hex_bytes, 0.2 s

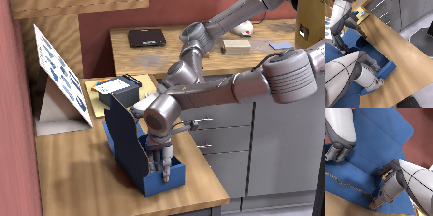R -71 843 1371, -17 98 -7, -90 -18 -39, 92, tips 10 0 135, 25 101 137, 7 114 134, -11 104 131. L 0 862 1190, 8 95 -30, 23 -31 -92, 10, tips 17 -38 134, 24 -66 136, 6 -63 135, -11 -61 131. Base. Camera 911, 0 47 88, 100 1 0

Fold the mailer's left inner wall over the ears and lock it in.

8008008008008008004678008008008008008008008008008008008007EB80A7D87147C3892E837FF8138008017F18028007EB8008007E8800800800800
